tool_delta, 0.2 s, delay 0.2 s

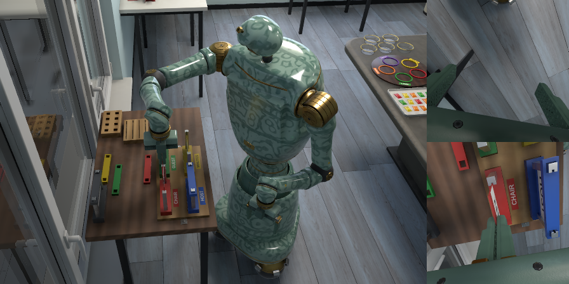R -162 1051 1072, 0 100 0, 99 0 12, 1. L 215 1344 1026, 0 100 0, 81 0 -59, 110. Base. Camera 2029, 1 67 74, 100 -2 0

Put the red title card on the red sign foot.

R500500528500499500499 L500500500 B500500500
